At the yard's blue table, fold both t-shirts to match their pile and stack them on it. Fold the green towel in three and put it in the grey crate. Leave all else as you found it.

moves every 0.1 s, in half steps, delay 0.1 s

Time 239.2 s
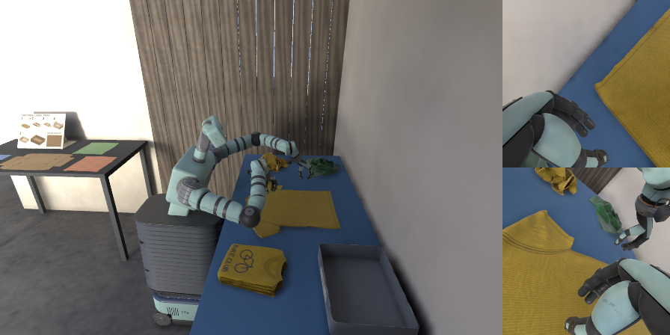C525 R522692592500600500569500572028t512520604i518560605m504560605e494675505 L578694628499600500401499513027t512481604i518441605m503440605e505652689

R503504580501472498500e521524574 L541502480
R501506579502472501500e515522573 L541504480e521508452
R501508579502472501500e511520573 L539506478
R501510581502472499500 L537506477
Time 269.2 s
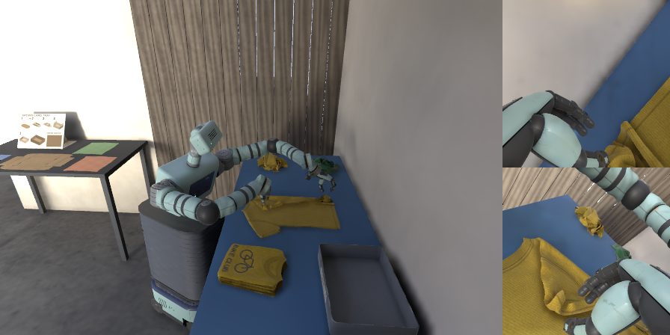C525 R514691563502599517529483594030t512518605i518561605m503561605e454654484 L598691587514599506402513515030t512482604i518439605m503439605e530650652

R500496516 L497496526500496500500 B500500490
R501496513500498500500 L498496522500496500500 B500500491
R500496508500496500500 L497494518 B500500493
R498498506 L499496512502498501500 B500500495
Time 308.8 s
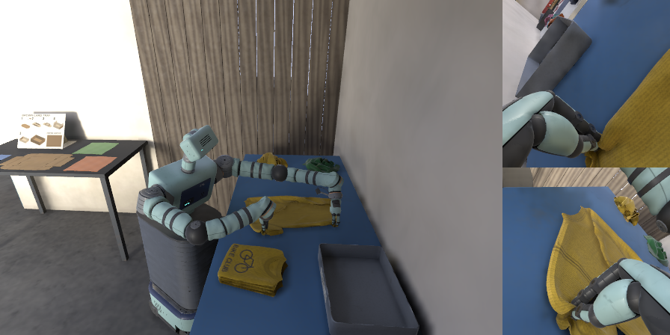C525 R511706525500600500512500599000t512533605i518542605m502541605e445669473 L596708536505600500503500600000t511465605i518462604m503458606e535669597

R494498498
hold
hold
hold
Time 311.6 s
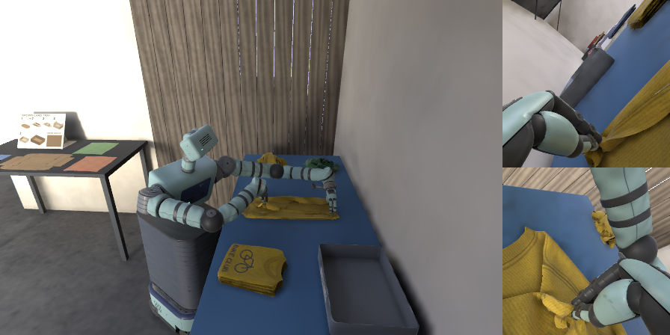C525 R514701576522597514512483598000t512534605i518542605m502541605e456670493 L598705555506591460500540591000t511465605i518463604m503459606e533680626

R496508507
R498500501
hold
L496496501
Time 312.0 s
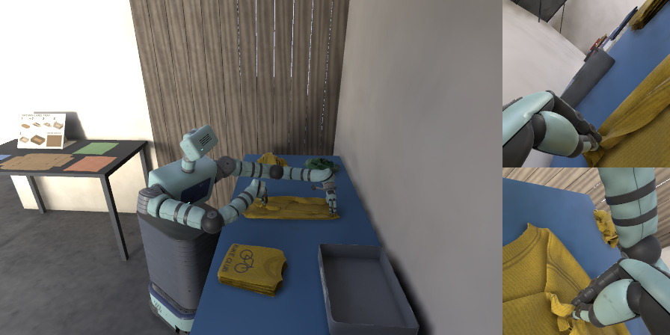C525 R514704578523596514512483598000t512534605i518542605m502541605e456672494 L598706555505591458500542591000t511465605i518463604m503459606e532681626

hold
Rt506537478 Lt507463478i496521487m502515491
R498498499500502500500t505527486i498485492m502496496 L496496501502500501500t505473486i498512493m501508494
R498498501t502504497i499505500m500508500 L496496501506500500500t503496497i500495500m501494498
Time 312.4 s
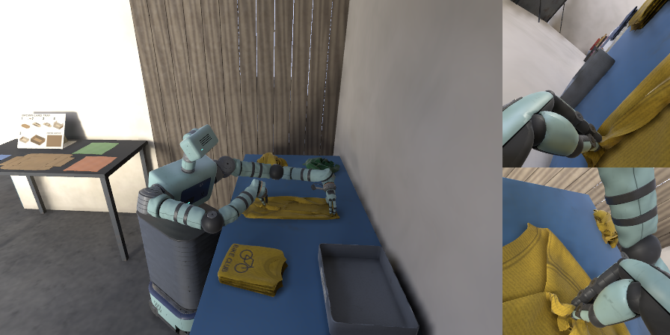C525 R514704578523596514512483598000t512534605i518542605m502541605e456672494 L598706556505591458500542591000t511465605i518463604m503458606e532681626

R497498503500502500500t501487500i499511500m500516501 L498496501508498500500t502512500i500482502m501489499
R498500506500504500500t501483500i500518500m500515500 L497496503510498501500t503517500i500480501m502486499
R500500508502504501500t501481500i500517499m501514500 L496496505511500499500t504519500i499480500m502487499
R500500508501504498500t500491500i500510500m501506500 L496496507511500499500t501510500i499491500m501492500
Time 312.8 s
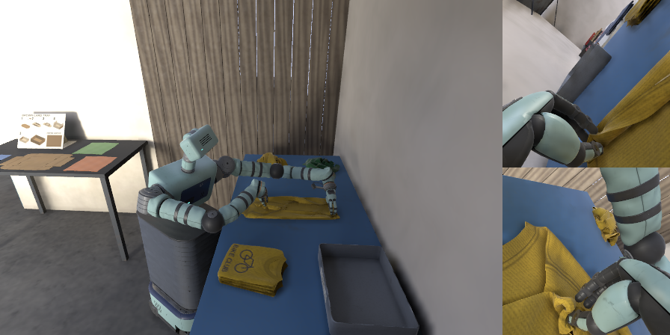C525 R514704579523596514515483597019t512523604i518555606m503556605e456672494 L598706556505593464499536593015t512474604i518446605m503446605e533680626

R499498510501504498500t500498500i500502500 L497498510513500499500t500502500i500498500m500498500
R501498513500504500500 L497496510512500501500
R501498511500504500500 L497496510510500501500i500502500
R501498511500504500500 L499496512511500499500
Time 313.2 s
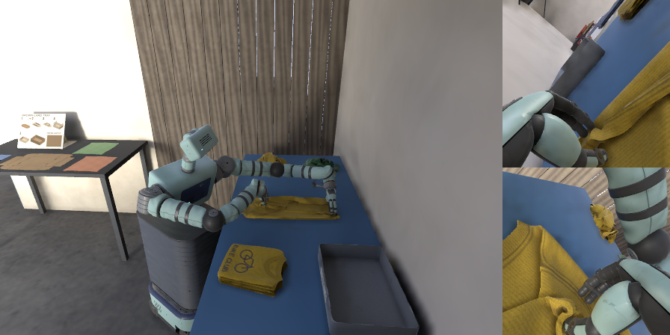C525 R515705581523596513518483597029t513518604i518560605m504560605e457672496 L598706558505596472499528596025t513480604i518441605m503442605e533677626

R503498513500504500500 L499496512511500499500i500501500
R502498515502504499500 L497496512510500501500
R505498518505508497500 L498496514510500501500
R509498521507510498500 L499498518513500499500
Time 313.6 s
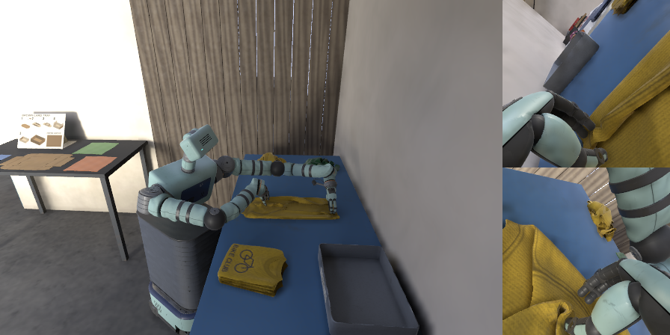C525 R517705584524596514521481596029t513519604i518560605m504560605e458672499 L599707561505598480499520598024t513479604i518442605m503442605e534675625

R512496526509512496500e505502518 L500498523513500499500
R513498528509512496500 L499496525510500501500
R512498526509512496500 L499496525510500501500
R510498524509512496500 L499496525511500499500
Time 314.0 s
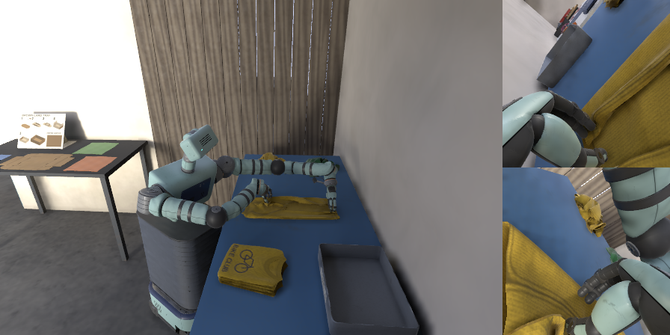C525 R520705589527595517528476593029t513519604i518560605m504560605e459672502 L599707566505599487499513599024t513479604i518442605m503442605e534673625

R506496514509512498500 L499496520508496500500
R500492506507512498500 L496492515506492502500
R496480501504512499500 L489478516501482502500t500494499i500504499m500501500
R495466496502512501500 L483464516499474504500t501489497i500507498m500503499
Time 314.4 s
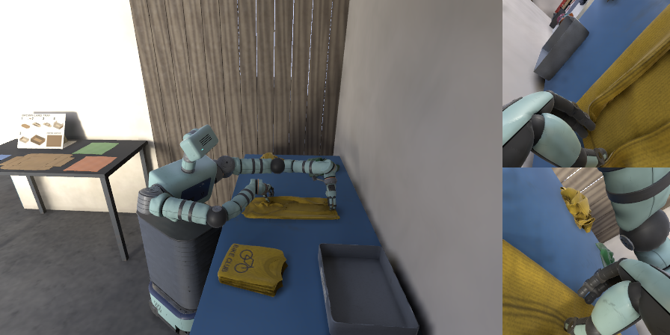C525 R522704593530593520537469588029t513519604i518560605m504560605e459673504 L600706571505600494494506600024t513479604i518442605m503442605e534672627

R491450494501512502500 L477448515497472503500t500501500i500499500m500500501
R491442489501512502500 L474440512495472503500t500504501i500497501
R491450489501508502500 L477448508495478503500m500498501e486466536
R492464490501506502500 L482462505497486503500e493478517
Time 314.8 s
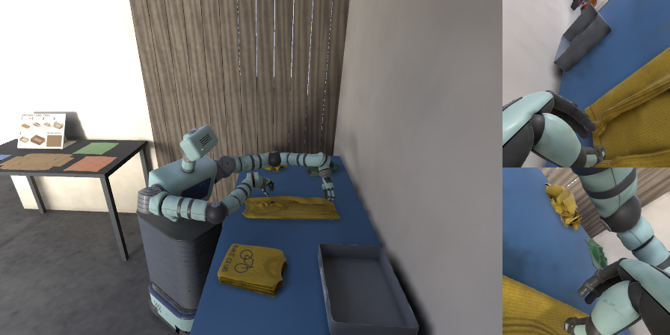C525 R521694591530594518545469584029t513519604i518560605m504560605e459666502 L596696574504600493473508596021t513477604i518443605m503443605e530666639

R495480495 L491478504499492502500e496492505
hold
hold
hold
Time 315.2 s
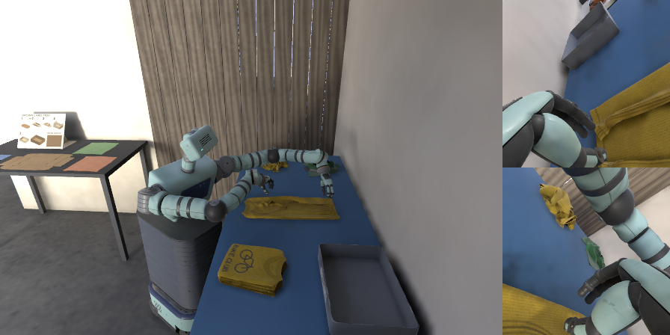C525 R521691590530594518547469583029t513519604i518560605m504560605e459663501 L594692575503600492468508595024t513479604i518443605m503442605e529662643

hold
hold
R496496499 L498496499
hold
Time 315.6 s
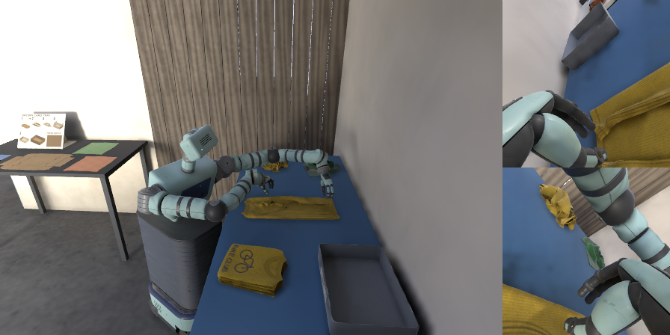C525 R521691590530594518547469583029t513519604i518560605m504560605e459663501 L594692575503600492469508595024t513479604i518443605m503442605e529662643

L498494499
L498494499
hold
hold
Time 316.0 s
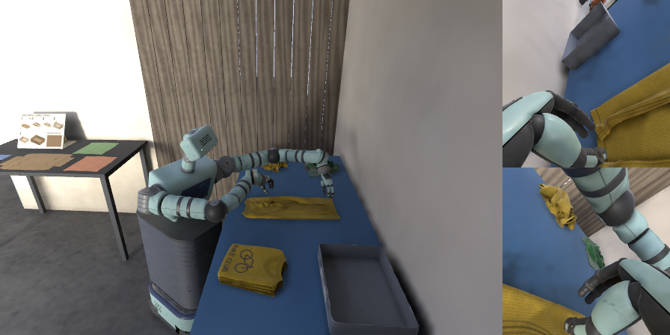C525 R521691590530594518547469583029t513519604i518560605m504560605e459663500 L595692575503600492469508595024t513479604i518443605m503442605e529662642

R497496495499506502500t500497500i500503500m500503500 L486494515500494500500t500505500i500495500m500495500
R497498489498514506500 L473492532500486500500
R495498482497520512500i500503500 L458490547501480502500
R496498478496524514500 L451488557503476503500
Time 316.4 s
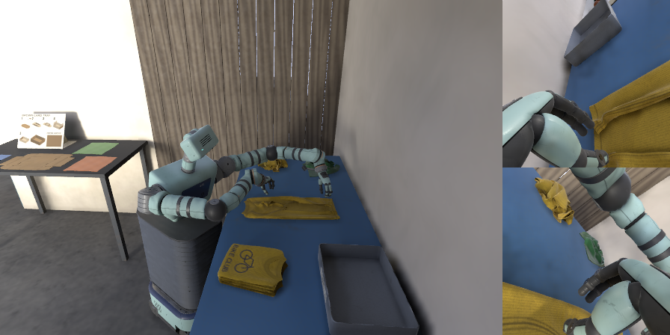C525 R521691589528594516552470580032t512517604i518562605m504562605e459662500 L592692578503600493464508593030t513482604i518439605m503439605e526660647

R496498476496526515500 L449488559503474503500
R497498474496526515500 L447490558503474503500
R499498475496526515500 L448490561503476503500
R499498475496526515500 L448488561503476503500
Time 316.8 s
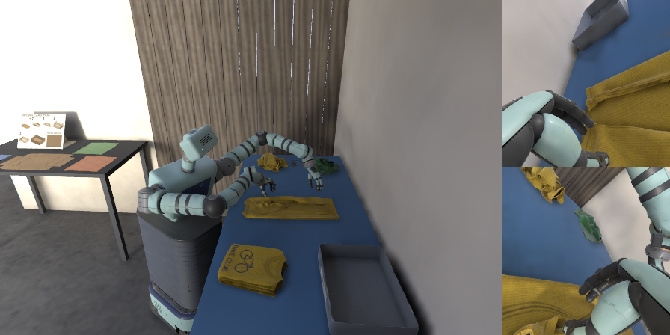C525 R520691583519598508571481568035t512516604i518563605m504563605e459657499 L580690592503600496444505583033t513483604i518438605m503437605e513641660

R496498476496526515500 L448486561501474502500
R496498476496526515500 L448486561501474502500e438444508
R499498475494526513500 L448488562503474505500e441464513
R498498477494526513500 L451490559505474505500e444474514
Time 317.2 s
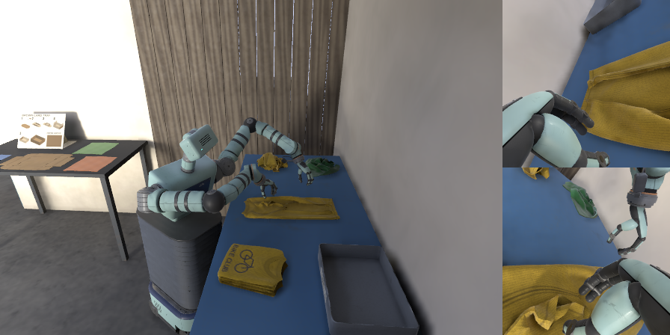C525 R520692577508600503585492552035t512516604i518563605m504563605e458652500 L570688606502600498429503570033t513483604i518438605m503437605e497621661

R497498481497520512500 L461492545503480503500e458486511
R497496487498514508500 L473492530504488501500e473494509
R500498494499508504500 L486494515502494501500
R499498498 L495496505
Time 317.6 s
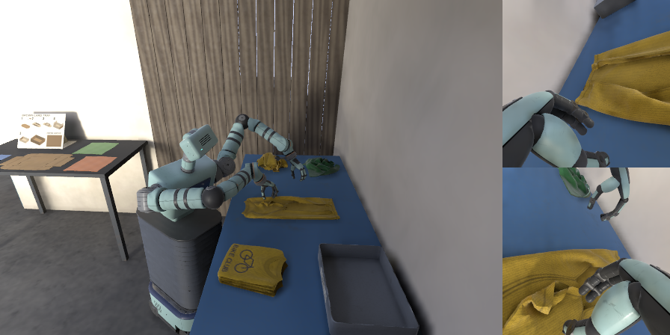C525 R519692574500600500592500540035t512516604i518563605m504563605e458648501 L563687615501600500420501560033t513483604i518438605m503437605e485617664

hold
hold
R496496499
R495496495 L498496493 B500500502
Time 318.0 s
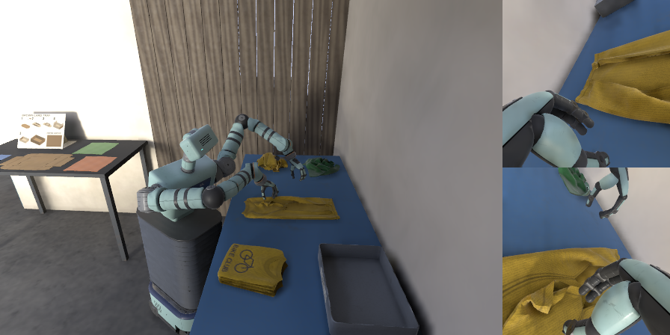C525 R520692573500600500592500540035t512516604i518563605m504563605e458648501 L563687615500600500420500560033t513483604i518438605m503437605e484617664

R495496486500502500500 L500496484502502501500 B500500506
R495496480500504500500 L503496474502506501500 B499501510
R495498474500506500500 L504496464500506500500 B499502513
R494498469500508500500 L503496457498506499500 B499502516
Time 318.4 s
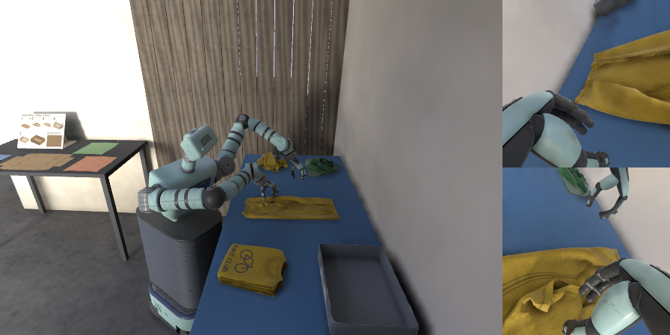C525 R519692573500600500592500540035t512516604i518563605m504563605e459647500 L563687615500600501420500560033t513483604i518438605m503437605e485617665

R493496465500508500500 L503496451498508499500 B498502519
R493496459500508500500 L503496449500508500500 B498502520
R493496459500508500500e488492470 L503496449500508500500 B499502521
R492496461500508500500 L504496447500508500500 B499502520
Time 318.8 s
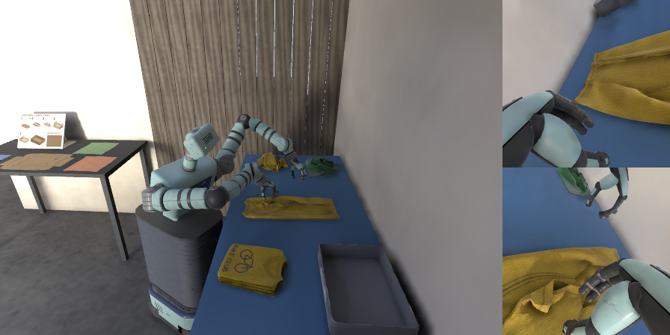C525 R519692573500600500592500539035t512516604i518563605m504563605e461647498 L563687615500600500420500560033t513483604i518438605m503437605e487618669

R493498463500508500500 L505498452498508499500 B498501519
R494498467500506500500 L503498459499508498500 B498501517
R493496473500504500500 L501494467501506498500 B499501514
R495496480500504500500 L501494475500504500500 B499501510
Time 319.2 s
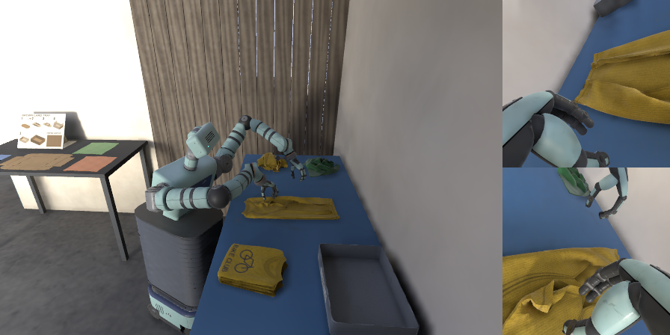C525 R519692573500600501592499540035t512516604i518563605m504563605e464645497 L562687615500600500420500560033t513483604i518438605m503437605e489621673

R497496489 L500496484 B500501506
R497496495
hold
hold
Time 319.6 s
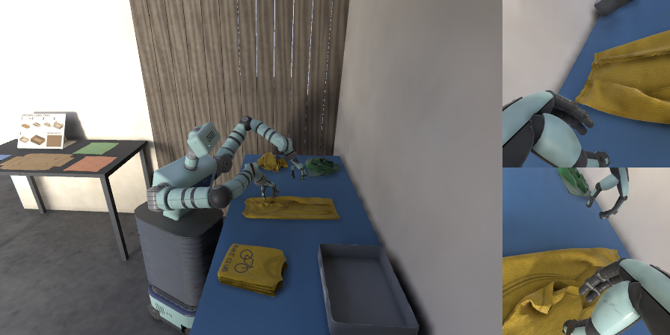C525 R520692573500600500592500540035t512516604i518563605m504563605e465645496 L563687615500600500420500560033t513483604i518438605m503437605e490623675

hold
hold
hold
R498498499 L498498501
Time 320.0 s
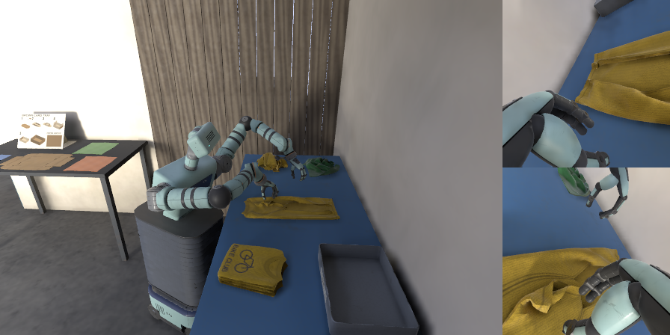C525 R520692573500600500592500540035t512516604i518563605m504563605e465645496 L563687615500600500420500560033t513483604i518438605m503437605e490622675

R498500499
Re497500503 L496498499e515504506
R496498499e493492504 L496498499e519506514
Re490488508 Le523512521
